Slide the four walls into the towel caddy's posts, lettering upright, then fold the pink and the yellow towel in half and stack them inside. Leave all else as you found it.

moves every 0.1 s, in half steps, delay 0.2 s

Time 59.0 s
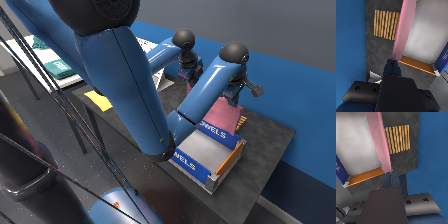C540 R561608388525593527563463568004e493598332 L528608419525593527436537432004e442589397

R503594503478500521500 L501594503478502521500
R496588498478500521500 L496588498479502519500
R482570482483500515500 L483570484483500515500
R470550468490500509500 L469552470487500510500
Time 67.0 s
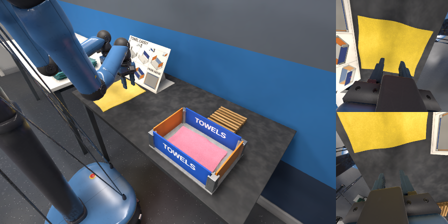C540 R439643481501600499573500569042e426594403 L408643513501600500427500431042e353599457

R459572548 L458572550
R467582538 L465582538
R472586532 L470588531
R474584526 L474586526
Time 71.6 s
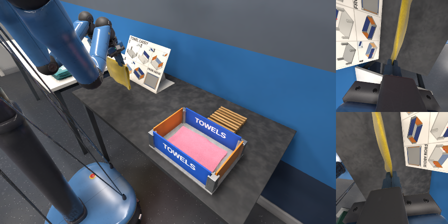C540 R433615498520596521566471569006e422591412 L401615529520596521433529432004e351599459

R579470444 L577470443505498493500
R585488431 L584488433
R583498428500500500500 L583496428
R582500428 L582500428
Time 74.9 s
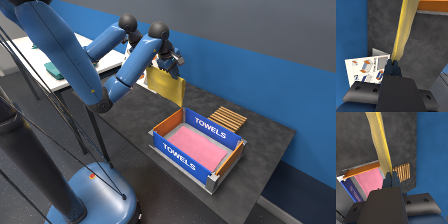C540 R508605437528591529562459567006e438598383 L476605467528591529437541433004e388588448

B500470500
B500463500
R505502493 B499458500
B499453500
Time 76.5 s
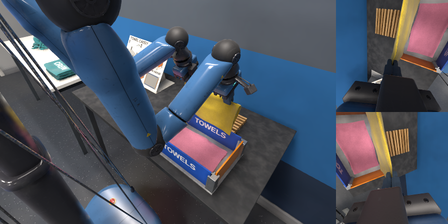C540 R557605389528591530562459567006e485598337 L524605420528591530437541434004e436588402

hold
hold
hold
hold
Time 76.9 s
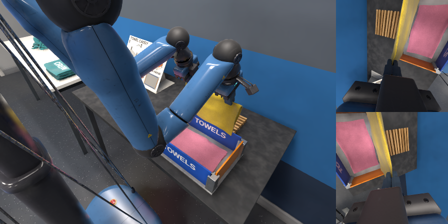C540 R557605389528591529562459567006e487598335 L525604420528591529437541433004e437588400

hold
hold
hold
hold
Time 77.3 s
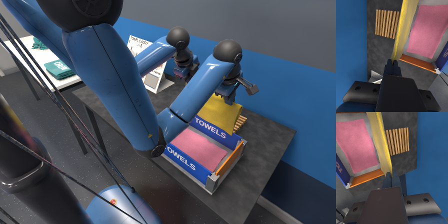C540 R558605389528591529562459567006e487598335 L525605419528591530437541434004e437588400

hold
hold
hold
hold
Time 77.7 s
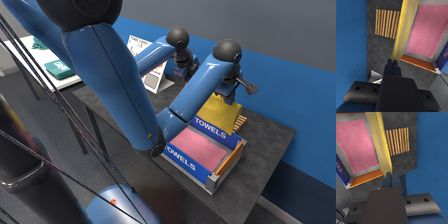C540 R557605389528591529562459567006e487598335 L525605420528591529437541433004e437588400

hold
hold
hold
hold
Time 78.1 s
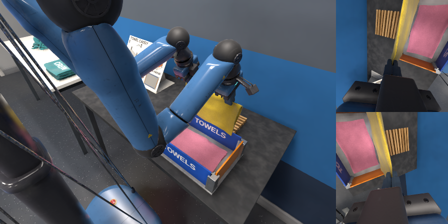C540 R557605389528591529562459567006e487598335 L525605419528591529437541434004e437588400

R500520500496500505500 L500520500496500505500
R501544498489500511500 L501544498489500511500
R503568499482500517500 L503568499482500517500
R504584500478500521500 L504584500479500519500
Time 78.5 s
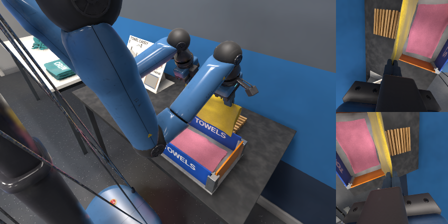C540 R557608389526593527563462568006e487598335 L525608419526593527436537433004e438588401

R501588498476500521500 L503588499476500521500
R497582492479500519500 L496582494476500521500
R484566481485500515500 L483566482483500515500
R474548470489500511500 L472550469490500509500
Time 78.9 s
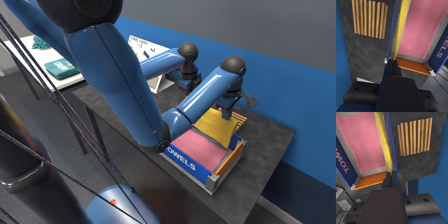C540 R558626388511599511567484572005e490597338 L525626419511599512432516428004e441586404

R465542464493500506500 L464542461493500506500
R463544463497500503500 L463544463496500505500
R465546464497500501500 L465546464497500503500
R469550466497500501500 L466550467497500503500
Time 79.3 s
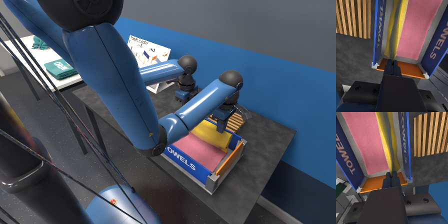C540 R552638382504600504568495573005e487598336 L519638413504600504432506427004e438588403

R468550467497500503500 L470550468497500503500
R468550467 L469550466
R469548466497500501500 L466550467497500501500
R467548465 L466548467497500501500
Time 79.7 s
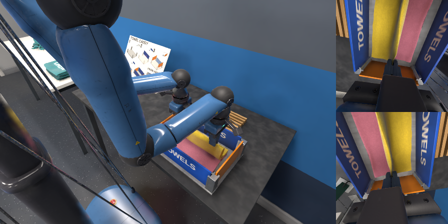C540 R545649374502600502568497573005e478599330 L512649405502600502432503427004e432591401

R466548467499500502500 L467548465497500503500
R468546467 L468546467
R476538475497500501500 L476538475
R483528482 L483528482
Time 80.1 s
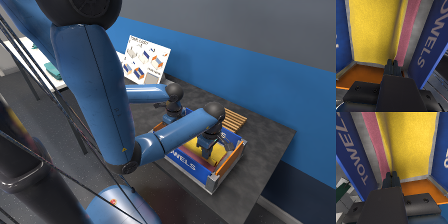C540 R538660367501600501568499573005e470600324 L505660397501600501432501427004e426594399

R492514493 L491514490
hold
R498500499
L499498502499500502500
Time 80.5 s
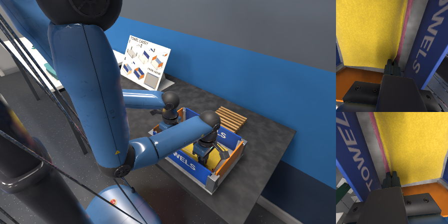C540 R535665363501600500568500573005e466600322 L502665394501600500432501427004e422595398

hold
hold
R500496500500500500518 L500498500500500500520
R500494500 L500496500
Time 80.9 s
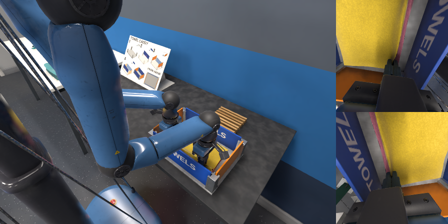C540 R534665363501600500568500573005e466600322 L502665394500600500432501427004e422595398

R500494500 L500494500
R500492500 L500490500
R498478499 L499476497
R499458497 L497458497
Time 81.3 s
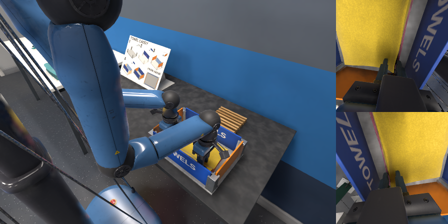C540 R534664363501600500568500573023e466600322 L502664394501600500432501427024e422595398

R500434500 L498434499
R501416503500500500540 L501416503500500500540
R506408507506500496540 L508408507503500497540
R512408513510500491540 L514408514510500491540
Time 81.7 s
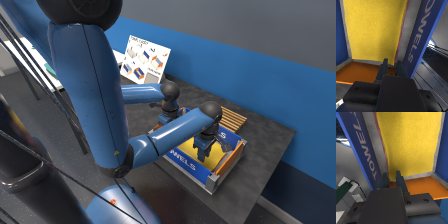C540 R534653363501600500568499573023e466600321 L502652394501600500432501427024e421595398

R518414520515500485540 L518414520517500485540
R522424524521500481540 L521424522521500481540
R520442519518500483540 L520442519518500483536
R514460512513500490536 L514460514513500488500
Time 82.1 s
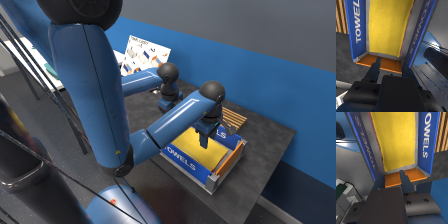C540 R538633367510599509568486572050e467600322 L505633397510599509432513428065e422595397

R508480507507500494500 L508480507
hold
hold
hold
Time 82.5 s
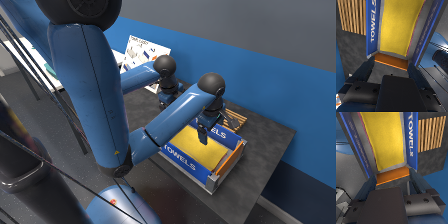C540 R540626369517597517566475571094e466600322 L507626400517597517434524429094e422595396

hold
hold
hold
hold
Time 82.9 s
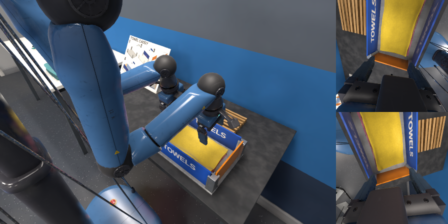C540 R540626369517597517566475571094e466600322 L507626400517597517434524429094e422595396

hold
hold
hold
hold
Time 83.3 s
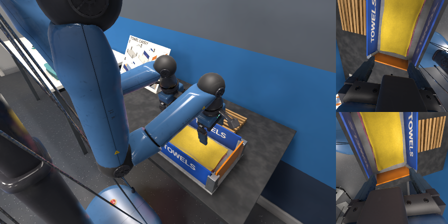C540 R540626369517597517566476571094e466600322 L507626400517597517434524429094e422595396

done
